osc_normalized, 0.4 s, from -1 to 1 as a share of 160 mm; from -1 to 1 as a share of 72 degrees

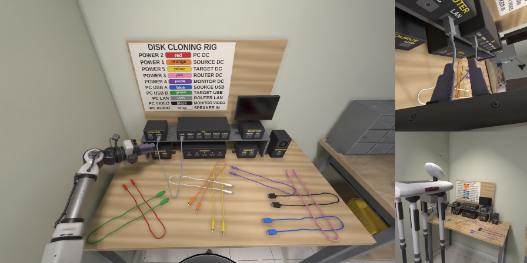R 714 309 191, 70 -65 -30, 6 -36 93, 23. Base. Camera 255 14 678, 78 13 -61, 16 -99 0

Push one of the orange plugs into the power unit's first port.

[-0.158, -0.107, 0.048, 0.300, 0.058, 0.001, 0.59, 0.000, 0.000, 0.000]
